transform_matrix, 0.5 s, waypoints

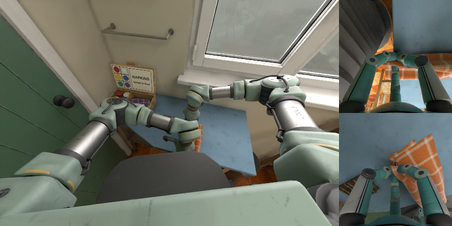R 478 -170 23, 0 1 -100, -99 -14 0, 1, tips 0 -8 145, 9 6 146, -7 2 144. L 300 -97 23, 0 0 -100, 99 14 0, 1, tips 0 8 145, 6 -1 145, -9 -6 147. Base. Head -6 52. Camera 101 -9 623, 61 -6 -79, -10 -100 0
right matrix: 0.137 -0.991 0.002 0.478 -0.991 -0.137 0.007 -0.170 -0.007 -0.003 -1.000 0.023; gripper: 0.001; thumb: 0.000 -0.008 0.145; index: 0.009 0.006 0.146; middle: -0.007 0.002 0.144
left matrix: -0.142 0.990 0.003 0.300 0.990 0.142 0.003 -0.097 0.002 0.003 -1.000 0.023; gripper: 0.001; thumb: 0.000 0.008 0.145; index: 0.006 -0.001 0.145; middle: -0.009 -0.006 0.147
base: 0.000 0.000 0.000
head: -0.100 0.902

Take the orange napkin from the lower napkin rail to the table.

right matrix: 0.137 -0.991 0.002 0.479 -0.991 -0.137 0.007 -0.168 -0.007 -0.003 -1.000 0.024; gripper: 0.012; thumb: 0.000 -0.015 0.147; index: 0.013 0.007 0.147; middle: -0.013 0.008 0.147
left matrix: -0.142 0.990 0.003 0.300 0.990 0.142 0.003 -0.097 0.003 0.003 -1.000 0.023; gripper: 0.013; thumb: 0.000 0.015 0.147; index: 0.013 -0.008 0.147; middle: -0.013 -0.007 0.146
